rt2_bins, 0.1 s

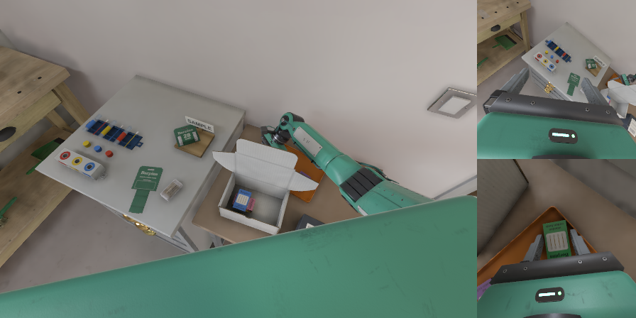R 612 -206 22, -13 56 -82, 97 22 0, 56. L 416 480 506, 76 -11 -64, -7 -99 9, 110. Base. Head -11 57. Camera 122 -12 837, 53 -11 -84, -20 -98 0

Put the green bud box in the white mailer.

0 128 128 128 128 128 128 132 128 128 128 128 128 128 0 128 128 128 128 128
